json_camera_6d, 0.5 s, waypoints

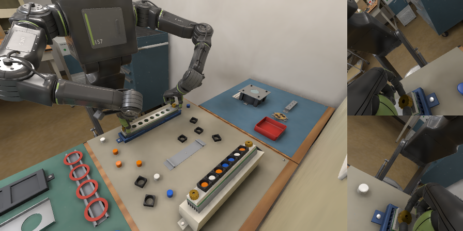R -205 62 698, -3 79 61, -51 -54 67, 10, tips 17 29 106, 18 64 108, 6 45 63, -10 43 56, -22 42 51. L 0 -44 839, -4 80 60, 75 42 -51, 10, tips 18 -29 106, 18 -64 108, 6 -45 63, -10 -43 56, -22 -42 51. Base. Camera 520, 1 -79 -61
{"right": {"position": [-0.205, 0.062, 0.698], "rotation": [-0.860, 0.287, -0.421, -0.509, -0.538, 0.672], "gripper": 0.010, "thumb": [0.017, 0.029, 0.106], "index": [0.018, 0.064, 0.108], "middle": [0.006, 0.045, 0.063], "ring": [-0.010, 0.043, 0.056], "little": [-0.022, 0.042, 0.051]}, "left": {"position": [0.000, -0.044, 0.839], "rotation": [0.664, -0.429, 0.612, 0.747, 0.422, -0.514], "gripper": 0.010, "thumb": [0.018, -0.029, 0.106], "index": [0.018, -0.064, 0.108], "middle": [0.006, -0.045, 0.063], "ring": [-0.010, -0.043, 0.056], "little": [-0.022, -0.042, 0.051]}, "base": [0.000, 0.000, 0.000]}

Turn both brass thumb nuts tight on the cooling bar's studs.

{"right": {"position": [-0.207, 0.064, 0.695], "rotation": [-0.961, -0.190, 0.199, 0.274, -0.593, 0.757], "gripper": 0.000, "thumb": [0.018, 0.034, 0.104], "index": [0.020, 0.056, 0.104], "middle": [0.006, 0.045, 0.063], "ring": [-0.011, 0.044, 0.055], "little": [-0.022, 0.042, 0.051]}, "left": {"position": [0.000, -0.045, 0.839], "rotation": [0.999, -0.005, 0.040, 0.035, 0.613, -0.790], "gripper": 0.000, "thumb": [0.018, -0.036, 0.103], "index": [0.020, -0.055, 0.104], "middle": [0.006, -0.045, 0.063], "ring": [-0.010, -0.043, 0.055], "little": [-0.021, -0.042, 0.051]}, "base": [0.000, -0.001, -0.001]}
